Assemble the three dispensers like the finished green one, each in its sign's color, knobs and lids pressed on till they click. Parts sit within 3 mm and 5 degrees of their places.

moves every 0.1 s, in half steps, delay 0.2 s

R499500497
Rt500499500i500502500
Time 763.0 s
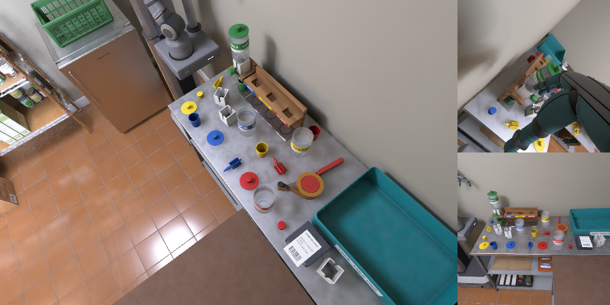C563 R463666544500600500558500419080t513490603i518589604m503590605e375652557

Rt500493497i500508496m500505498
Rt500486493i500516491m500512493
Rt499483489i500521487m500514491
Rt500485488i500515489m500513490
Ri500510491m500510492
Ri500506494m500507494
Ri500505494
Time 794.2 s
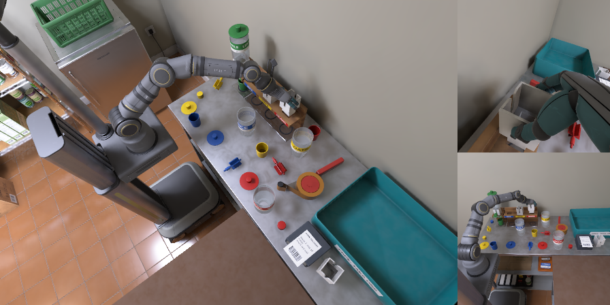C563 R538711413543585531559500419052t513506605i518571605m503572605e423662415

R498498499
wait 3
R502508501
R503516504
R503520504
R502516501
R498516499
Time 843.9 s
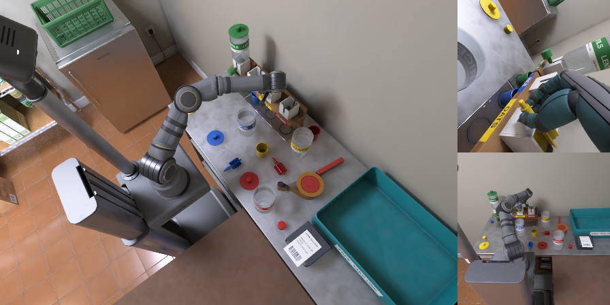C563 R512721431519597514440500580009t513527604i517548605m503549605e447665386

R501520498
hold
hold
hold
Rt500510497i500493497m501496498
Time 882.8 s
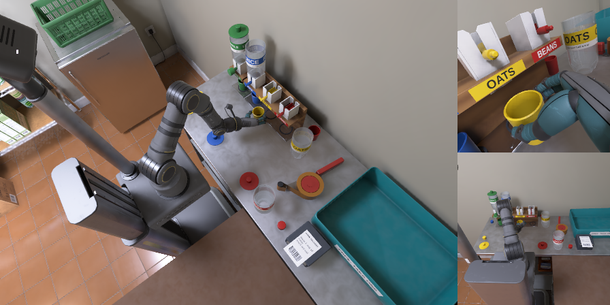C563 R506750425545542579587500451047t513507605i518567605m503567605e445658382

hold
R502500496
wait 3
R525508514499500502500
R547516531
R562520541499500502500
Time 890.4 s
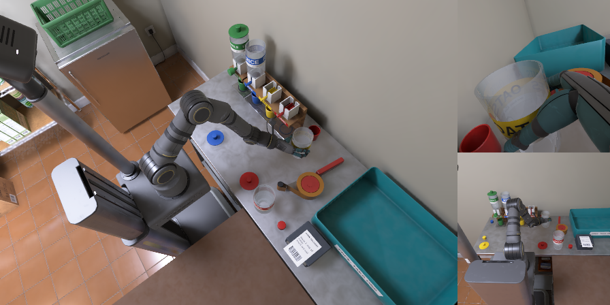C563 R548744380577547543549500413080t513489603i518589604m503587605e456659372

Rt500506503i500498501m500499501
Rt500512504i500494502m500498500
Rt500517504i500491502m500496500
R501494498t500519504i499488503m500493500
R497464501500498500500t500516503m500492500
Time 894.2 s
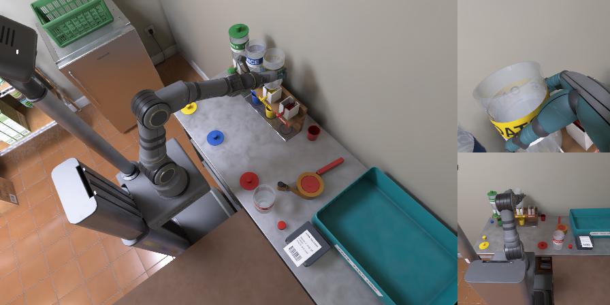C563 R521689435525547585596500472078t512492604i518584606m503581605e430636356

R503518499t502516503i499491502m500491501
R501518498
R501518498
R500518500
R501516498
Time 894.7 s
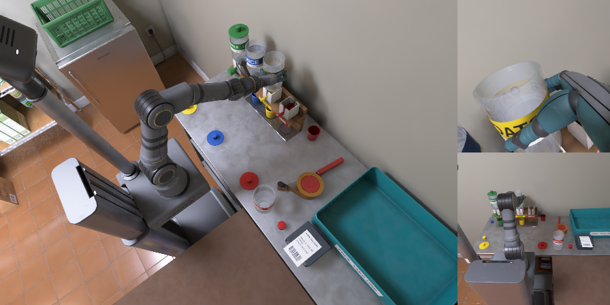C563 R522693435526544586596499472078t513492604i517584606m503581606e433637356

R501510498
R501504498t500516503m501492500
hold
hold
hold
Rt499512503i500493502m500494500
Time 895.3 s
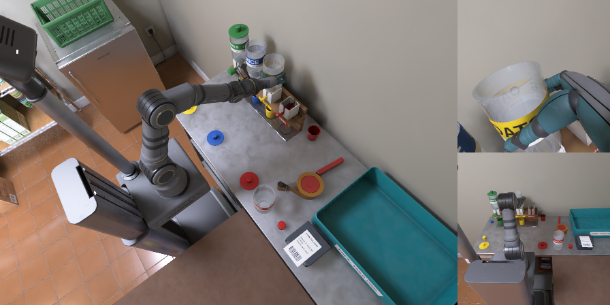C563 R522696435526544586596499472078t513492604i517584606m503581606e434637357

Rt500504501i500498501m500498500
Rt501500500i500501500m500501500
Rt501500500m500502500
Rt500499499i500501499m500502500
Rt500497498i500502499m500503500
Rt500497498i500504498m500503500
Ri500506497
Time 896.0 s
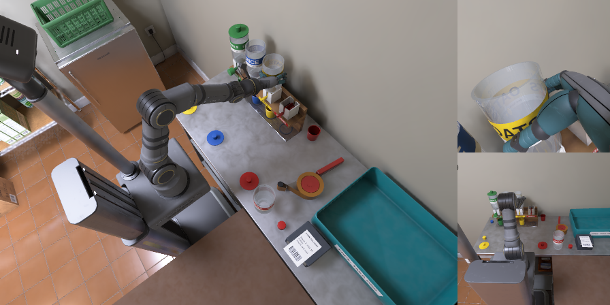C563 R522696435526544586596499472080t513488603i518585606m503583606e434637357

Rt500501500i500507497
Rt500503501i500507496
R500498496i500503498m500502500
R495488479t500500501i500503498m500507498
R491478458t500498500
R494474437i500504498
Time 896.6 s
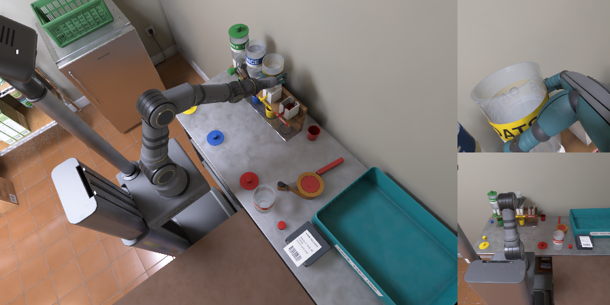C563 R522696434526544586596499472080t513489602i517588605m503586606e434637357

R505480425t500502501i500497501m501496501
R534500421t499505502i500495501m501495501
R562522425500498500500
R583538427502496501500t500505501i500499499m500495500
R589544430t500504501m500495500
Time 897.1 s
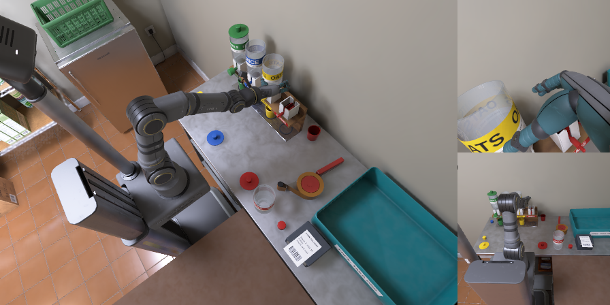C563 R524693420526544586596499472080t513490603i517582606m504587605e429635349

R589550430t500505501
R585554433500498500500i501506499m499500500
R580564437500496500500t500508501i500502499m500499500e577544488
R573574442t500501500i501502499
R565586449502498501500i500499499
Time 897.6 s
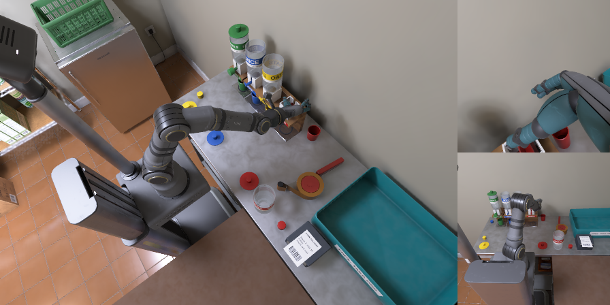C563 R544704404524544587597500474074t513496605i517582606m503583605e445640346

R557594454503498499500t500503500i500499500m500497500
R548604463t500499499i500500499m500499500
R540608469501498498500
R532612474500498500500m500501500
R530614475500498500500
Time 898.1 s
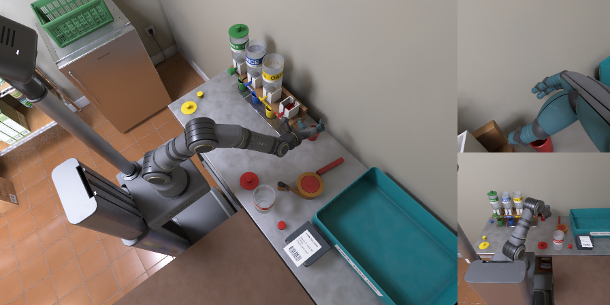C563 R557725393521543588597500476069t513499605i518581606m504581605e463654343

R529614477502498501500t500499500
R526608478
R518574485
hold
hold
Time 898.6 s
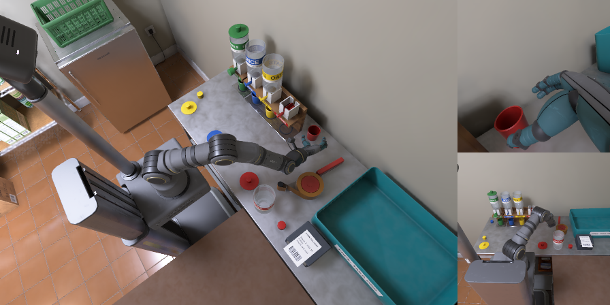C563 R564751388519542589598501478072t513497604i518582605m504581605e476675341

hold
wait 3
R499498502
hold
hold
hold
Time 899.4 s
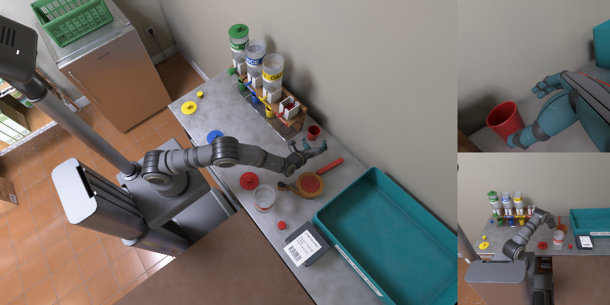C563 R564753387520542589598500478072t513497604i518582605m504581605e477678341

R505510523
R510518544498498499500
R513524555
R511522550
R510520544
R508518539t500504500i500495500m500497500
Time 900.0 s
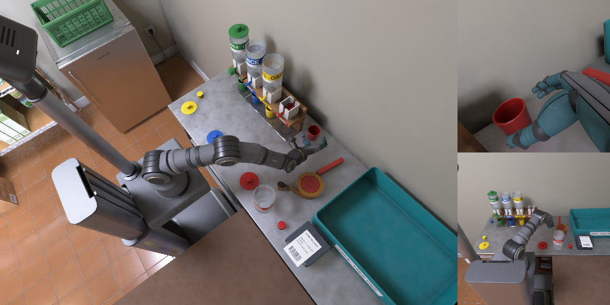C563 R566756394519543588598500479072t513497604i518582605m504581605e478682344

R506512526t500506500i500493500m500495500
Rt500506500i500493500m500495500
R501500503t500506500i500493500m500495500
Rt500506500i500493500m500495500
Rt500506500i500494500m500495500
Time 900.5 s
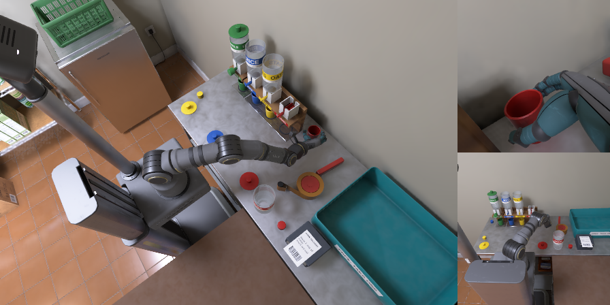C563 R567759401519543588598500479062t513502604i518575605m504577605e478688348

Rt500505500i500494500m500495500
Rt500500501i500499500m500495500
Rm500495500
Rm500495500
Rm499500500
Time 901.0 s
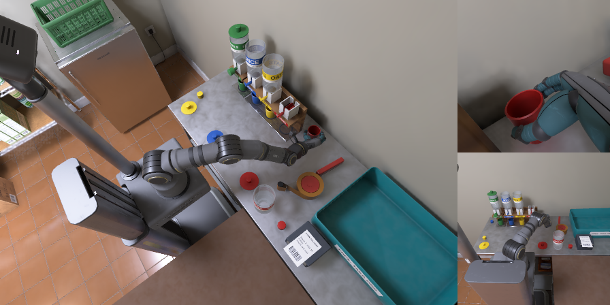C563 R567759401519543588598500479051t513506604i518569605m504570605e478688348

Rt500506499i500496500m500499499
Rt500512499i500493500m500498499
Rt500514499i500491500m500496499
R497496496500502500500
R485476490500506500500t501514499i500490499m500494499
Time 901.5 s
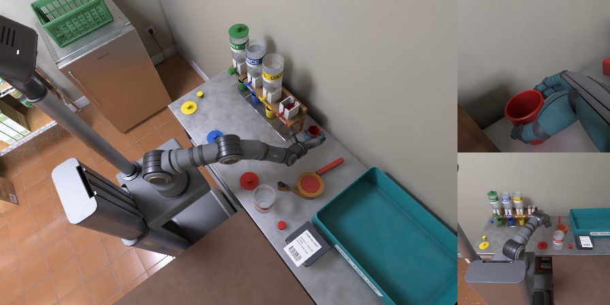C563 R567759401519543588598500479049t513507605i518568605m503568605e478688348

R467454477500512500500
R435452460502524501500e469400506
R408466447502534501500
R387480456500542500500
R378486476500546500500
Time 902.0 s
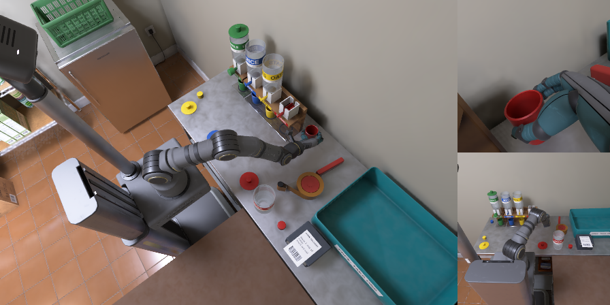C563 R562753397526542587596500471048t513507605i518567605m503568605e476677348

R376490509500548500500
R379496538500546500500
R383500559497544501500
R392502564497540501500
R425502545499528502500
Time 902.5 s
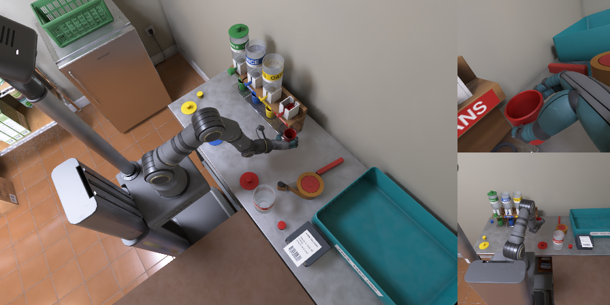C563 R536749394555541573580501440048t513507605i518567605m503568605e465660358

hold
R493500505
hold
hold
R524508518501500498500
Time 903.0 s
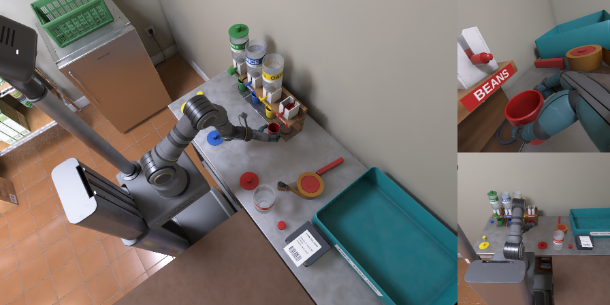C563 R522750402567542561567500426048t513507605i518567605m503568605e460659367

R548518533
R561524543501500498500
R560522540
R555518537
R548516533
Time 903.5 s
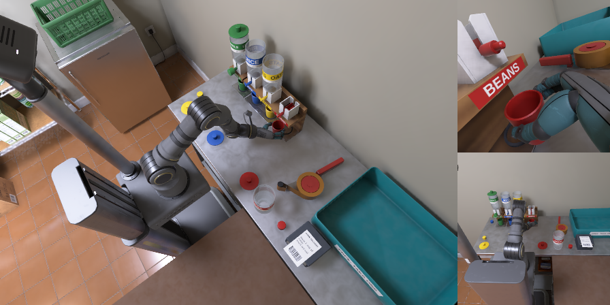C563 R529752407568541561567500426048t513507605i518567605m503568605e462664369

R531516522
R513514509
R502514501
R500512500
R501508498
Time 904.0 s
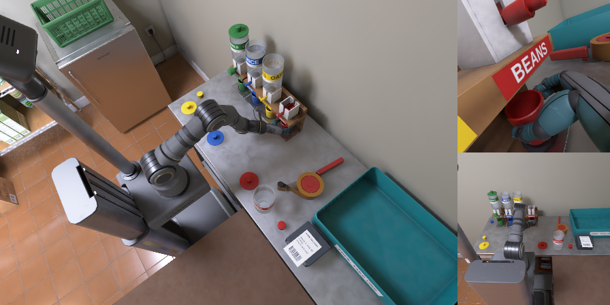C563 R538756414568541561567500426048t513507605i518567605m503568605e465672372

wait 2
Rt500507500i499495500m500498500
Rt499500500i499500500m499500500
Rt500499500i500501500m500501500
Rt500499500i500502500m500502500
Rt500498500i501502500m500503500
Rt500498500i500503500m500503500
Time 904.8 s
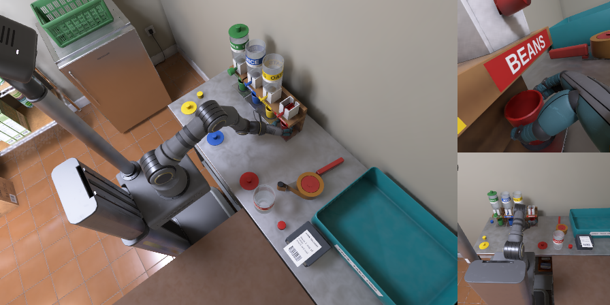C563 R538758413568541561567500426052t513505605i518569606m503569605e466673372

Rt500493500i500509500m500509500
Rt500495500
Rt500498500
hold
R491494491
R476484478
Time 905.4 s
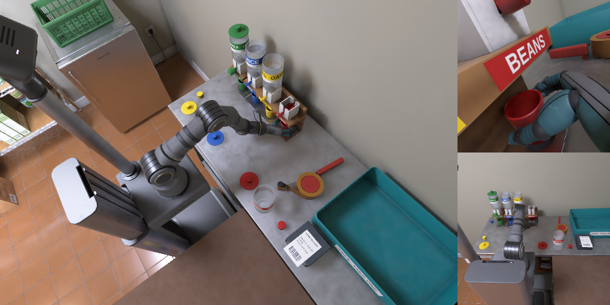C563 R538758413568541561567500426066t513500605i518578606m503578605e466673372

R465474465t500494500i500507500m500507500
R459466459501498498500t500488498i500510499m500512500
R462462456500496500500t500485495i500514495m500515497
R470456454500492500500
R479450452499488502500
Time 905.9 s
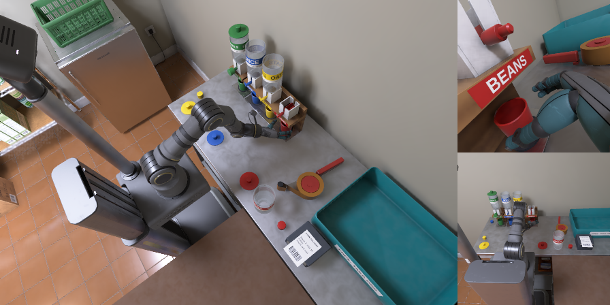C563 R531753407567541562568500426080t513492604i518587605m503587605e464667370

R484446450499484502500
R488444448499484502500
R490442449497482501500
R490440449497482501500
R490440447498482499500
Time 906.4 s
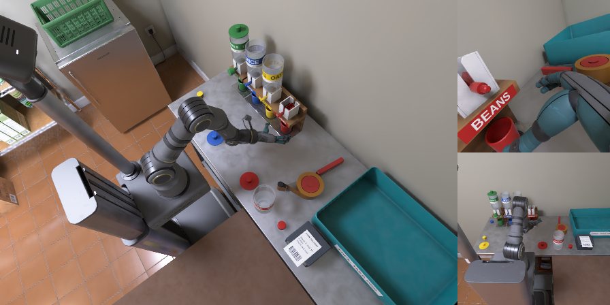C563 R526742396560542568575500434080t513484600i518594601m503595602e458653361

R490442440500482500500
R487446433499480502500
R484450425499482502500
R482456417497482501500
R479464409497484501500
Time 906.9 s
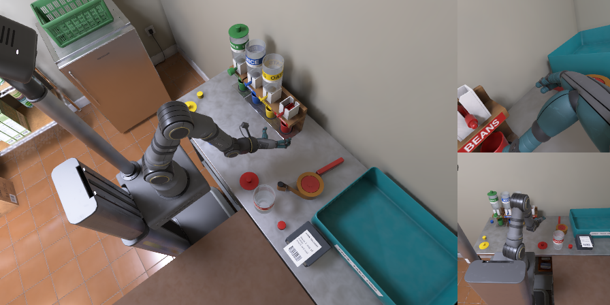C563 R523728383549543576584500446080t513484600i518594601m503595602e447642349

R476472402497484501500
R475480397499486502500
R475488392499486502500
R474494390499486502500
R472498389499488502500
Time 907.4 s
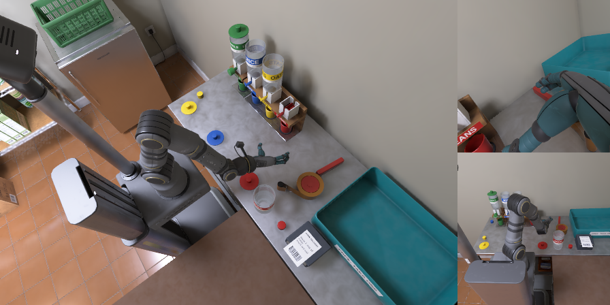C563 R518721361539544580590500456080t513484600i518594601m503595602e436636339

R472500389499488502500
R474500390497490501500
R476502395497490501500
R477502401500490500500
R478504408500490500500
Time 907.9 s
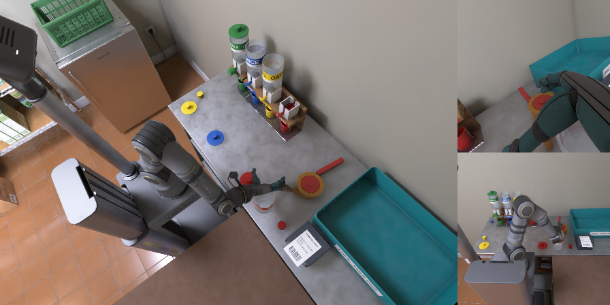C563 R511720335532546583593500464080t513484600i518594601m503595602e436637331

R480506416499492502500
R481512426499492502500
R484518434499492502500
R487524440500492500500
R489532446498494499500
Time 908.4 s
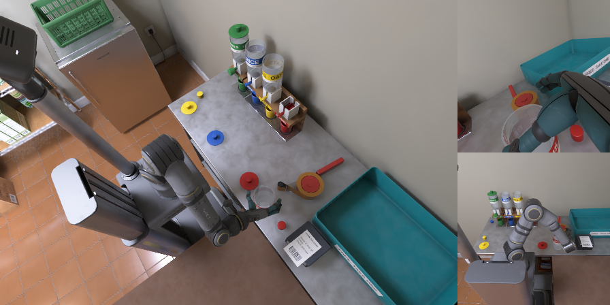C563 R506722315526546585596500471080t513484600i518594601m503595602e442641322

R490542456498494499500
R493554467
R496562477499494502500
R497568485
R499558490500496500500
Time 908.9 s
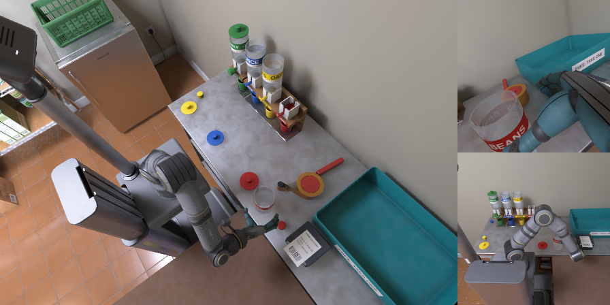C563 R503732304521546586597500476080t513484600i518594601m503595602e449649313

R500534496
hold
hold
hold
R507504529499500502500
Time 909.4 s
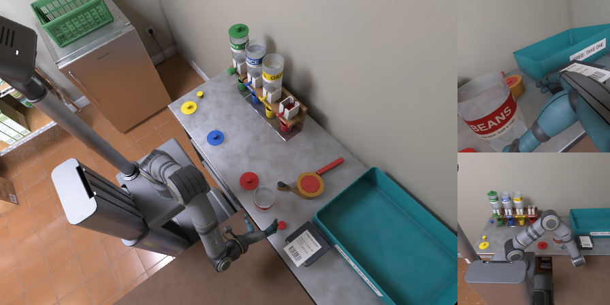C563 R503741302519546587598500478080t513484600i518594601m503595602e454657307

R513510555497500501500
R516512570
R514510565
R514510558
R511510550
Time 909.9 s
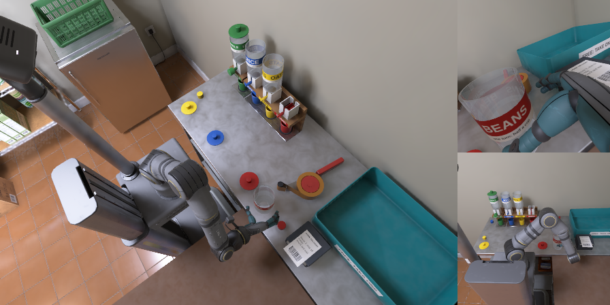C563 R505742311519547586598500478080t513484600i518594601m503595602e455655311

R508506534
hold
hold
Rt500502502i500500501m501498502
Rt500504503i500497502m501495503
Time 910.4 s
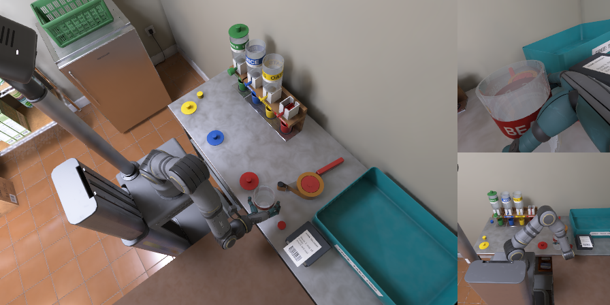C563 R506744319519547586598500478080t513484600i518594601m503595602e456654314

Rt500506503i500496503
Rt500508503i500494503m500494501
Ri500494502m500494500
Rt499500500i500494502
Rt500499500i499500500m500494501
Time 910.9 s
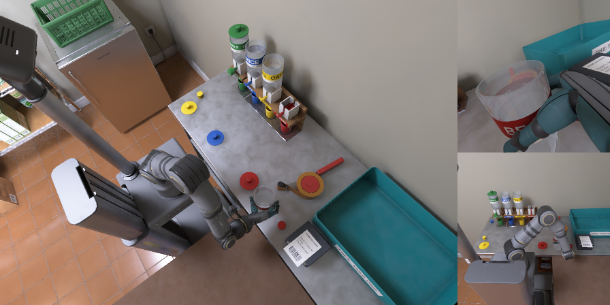C563 R506744319519547586598500478080t513490603i518590604m504589605e456654314

Ri500503499m500494501
Rm500494500
Rt500505502i500498501m500499500
Rt500512503i500493502m500499500
Rt500519504i500489503m500496500
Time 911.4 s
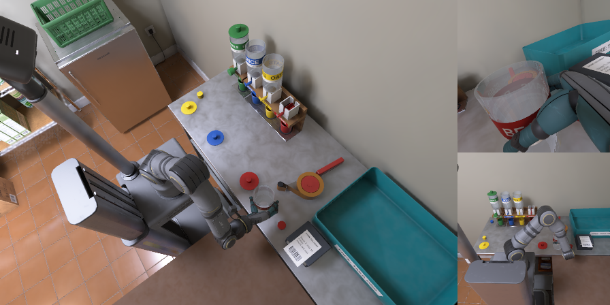C563 R506744319519547586598500478080t513488603i518590604m504582605e456654314

R501494503m500494500
R505470512t500518504i500490503m500490500
R509442525m500489500
R518424551
R526422574i499488503
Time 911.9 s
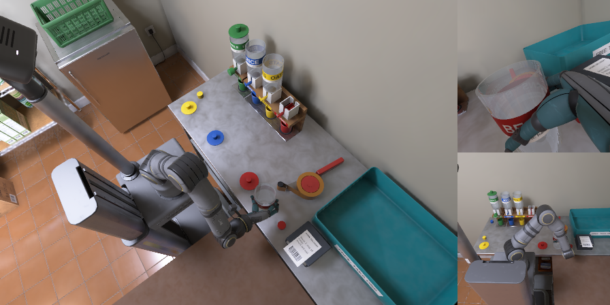C563 R507741320519547586598500478080t512492604i518588605m503584605e455653315

R530422587
R531424593
R531424593
R531426593
R532424591
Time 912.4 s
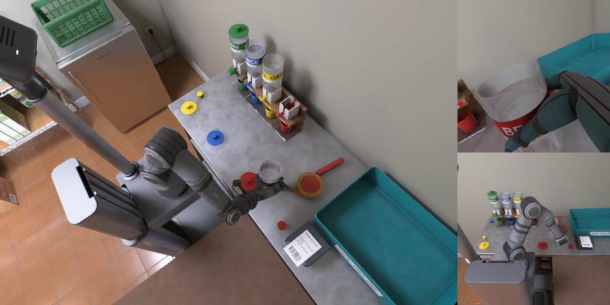C563 R513723338519548586598500478080t512492604i517586605m503583605e443640327

R530426590502502501500
R532424591
R531424593
R531424593i500491502
R532426591
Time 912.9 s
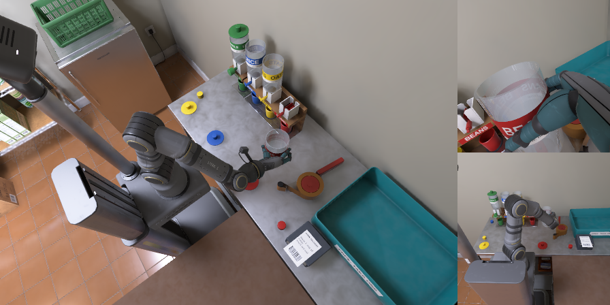C563 R520706359520547586597501477079t512492604i517586605m503583605e430634336

R532428591
R533432594
R535442599501502498500
R536454604
R538474610
